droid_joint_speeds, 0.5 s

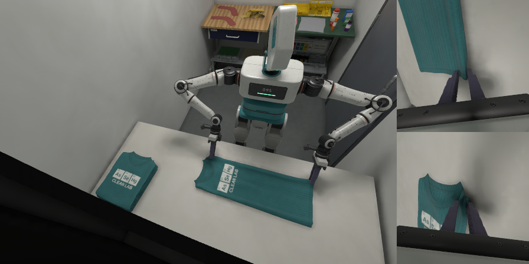R joints 89 63 -123 131 -150 61 0, 439 -258 34, 54 0 -84, -84 1 -54, 23. L joints 88 82 -120 126 36 -47 -23, 442 358 33, 54 0 -84, -84 0 -54, 23. Torso joints 371. Base. Camera 1039 -7 1218, -52 -28 -81, -33 94 -11

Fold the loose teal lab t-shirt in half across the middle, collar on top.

[0.26, 0.02, 0.07, 0.01, 0.77, 0.09, -0.39, 0.79, 0.20, 0.01, 0.12, 0.01, 0.74, -0.36, -0.47, 0.79, 0.000, 0.000, 0.000, 0.000]
